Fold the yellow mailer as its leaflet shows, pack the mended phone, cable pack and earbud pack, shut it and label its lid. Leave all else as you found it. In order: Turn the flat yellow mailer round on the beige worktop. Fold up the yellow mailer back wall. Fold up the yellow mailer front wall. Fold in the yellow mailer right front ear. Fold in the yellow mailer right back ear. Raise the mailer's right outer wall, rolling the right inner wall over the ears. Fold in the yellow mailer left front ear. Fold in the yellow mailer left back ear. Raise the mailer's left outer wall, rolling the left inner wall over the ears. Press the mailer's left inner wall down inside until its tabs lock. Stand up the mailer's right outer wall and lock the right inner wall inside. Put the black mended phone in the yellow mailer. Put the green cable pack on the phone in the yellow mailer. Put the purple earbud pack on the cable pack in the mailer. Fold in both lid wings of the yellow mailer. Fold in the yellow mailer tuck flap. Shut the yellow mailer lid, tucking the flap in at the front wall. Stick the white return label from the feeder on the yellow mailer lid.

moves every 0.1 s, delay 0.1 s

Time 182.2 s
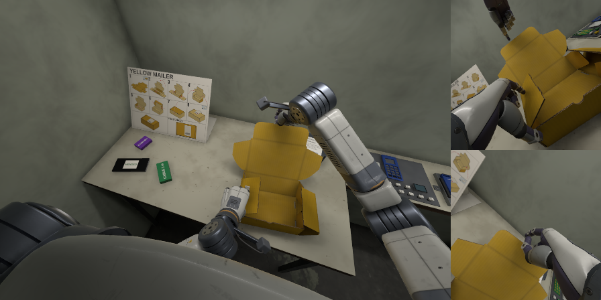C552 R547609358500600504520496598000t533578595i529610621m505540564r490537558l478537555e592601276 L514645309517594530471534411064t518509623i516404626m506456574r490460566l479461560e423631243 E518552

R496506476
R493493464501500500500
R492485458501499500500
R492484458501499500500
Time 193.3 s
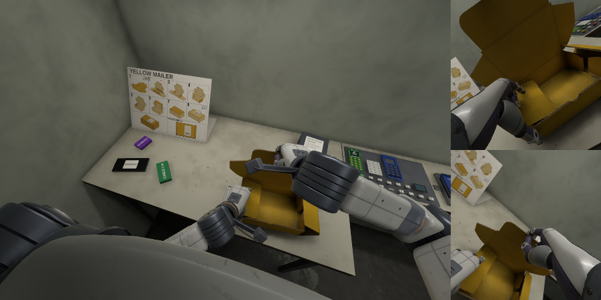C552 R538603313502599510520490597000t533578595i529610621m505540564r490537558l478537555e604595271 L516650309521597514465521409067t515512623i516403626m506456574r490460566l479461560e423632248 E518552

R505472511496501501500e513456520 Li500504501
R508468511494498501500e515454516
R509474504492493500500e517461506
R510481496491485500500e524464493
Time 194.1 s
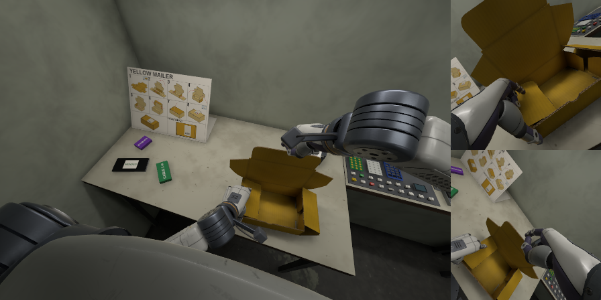C552 R544588311504599489484511598000t533578595i529610622m505540564r490537558l478537555e621567269 L516650309521597514465521409067t515512623i515404626m506456574r490460566l479461560e423632249 E518552

R509502490492472500500
R509509491494472500500 Li500503501
R510516492496472500500
R510523493499472500500e508518477
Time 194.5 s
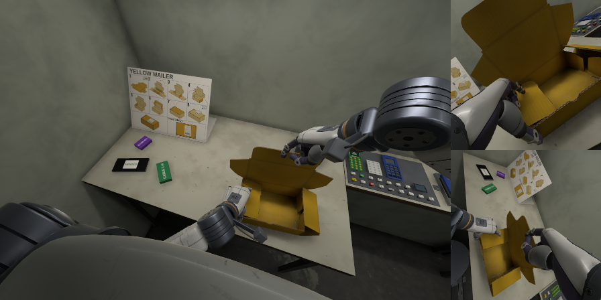C552 R549591306510598483447520583000t533578595i529610622m505540564r490537558l478537555e626569260 L516650309521597514465521409067t515512623i515404626m506456574r490460566l479461560e423632249 E518552

R509528494501472501500e507521475
R508534495502473503500
R508538497504474505500
R509546499507478510500
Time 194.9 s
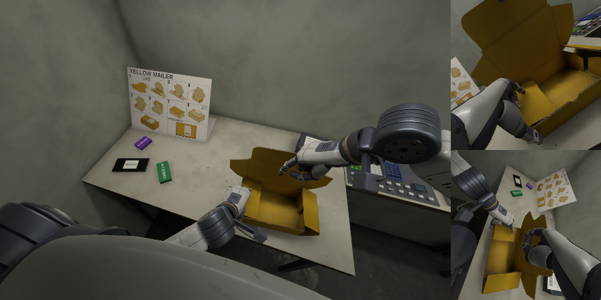C552 R552604304512599490420515558000t533578595i529610622m505540564r490537558l478537555e629577249 L516650309521597514465521409067t515512623i515404626m506456574r490460566l479461560e423632248 E518552

R508553501508482514500 Li500502500
R506558504509486516500
R501558507509489517500
R492553510507493513500
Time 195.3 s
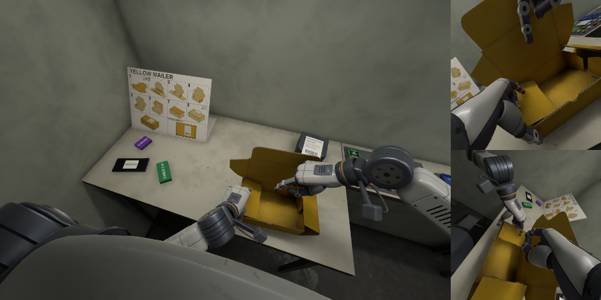C552 R553624306494600501409494541000t533578595i529610622m505540564r490537558l478537555e630584236 L516650309521597514465521409067t515512623i515403626m506456574r490460566l479461560e423632249 E518552

R484547511505497509500
R480538510503499506500
R481533507
R484526504501500501500 Li499503501
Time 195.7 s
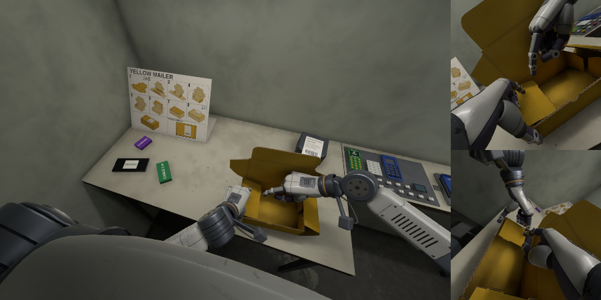C552 R546643310481598507409480536000t533578595i529610622m505540564r490537558l478537555e623597233 L516650309521597514465521409067t515512623i516403626m506456574r490460566l479461560e423632248 E518552

R486522502
R487519500
R488518501
R492512501
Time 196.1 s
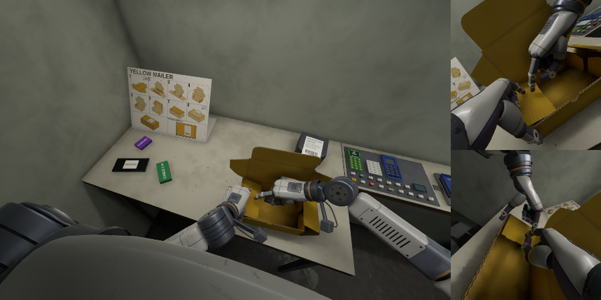C552 R540652311481598507409479536000t533578595i529610622m505540564r490537558l478537555e619602235 L516650309521597514465521409067t515512623i515404626m506456574r490460566l479461560e423632249 E518552

R497505500 Li500502500
hold
Li500501500
hold
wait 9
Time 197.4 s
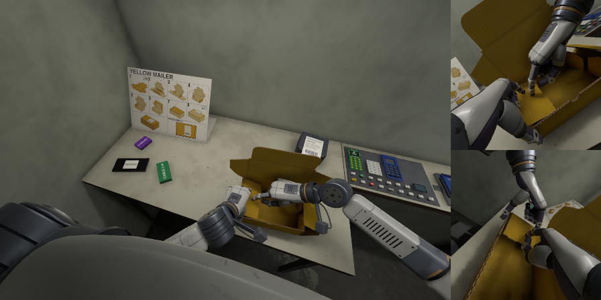C552 R540653311481598507409480536000t533578595i529610622m505540564r490537558l478537555e619602235 L516650309521597514465521409067t515512623i515403626m506456574r490460566l479461560e423632248 E518552

hold
hold
hold
hold
hold
hold
hold
hold
hold
Li500502500
hold
hold
Li500503501
hold
Li500504501
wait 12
Lt500498500
L500500500500500499500t500496501
R499503500 L499497500505498496500t500498501
R498505500 L498494500510495493500t500501501
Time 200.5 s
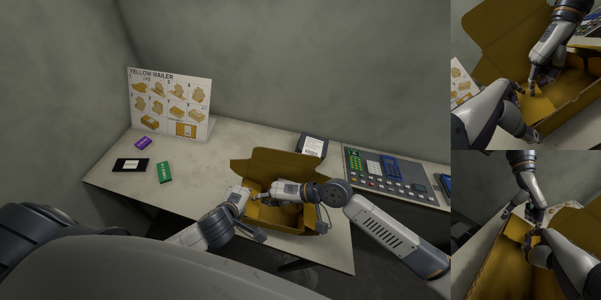C552 R540653311481598507409479536000t533578595i529610621m505540564r490537558l478537555e619602235 L516650309522596515465522409065t515510623i516404626m506456574r490460566l479461560e422631247 E518552

R498505499500499500500 L496494500509491492500t500502500i500497500
R498504499 L495495501506487493500i499490498
L494497502503484493500i500489497e510498475
L493499501501483493500t501498500e509499484
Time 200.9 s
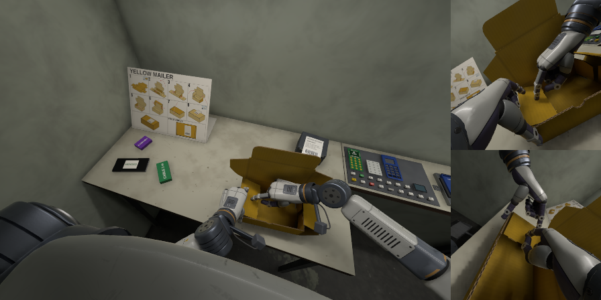C552 R539655311480598508409479535000t533578595i528610621m505540564r490537558l478537555e618603235 L514647309528591529481535408071t515513623i515399625m506456574r490460566l479461560e423630236 E518552

L493502501497483493500e506501494
L493504501495485493500e505502501
L494505501492487493500e504502504
L495506501490489493500e504502504
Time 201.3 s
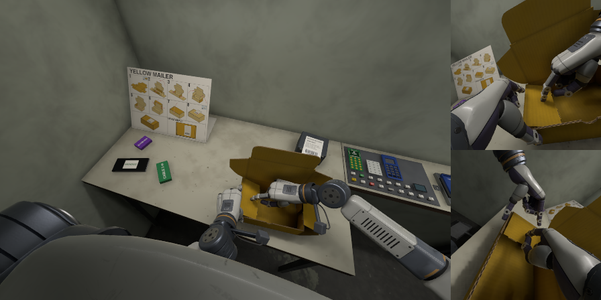C552 R539654311480598508409479535000t533578595i528610621m505540564r490537558l478537555e618603235 L512648310530590532503533406070t515512622i515399625m506456574r490460566l479461560e424630235 E518552

Ri501499500 L497508501487494494500t501498501e503503510
Re502497502 L499510501484499496500t501497501e501504514
L501510501483504497500t500499501e501504517
R500502500i501498501 L503509502485506498500t500501500e500503517
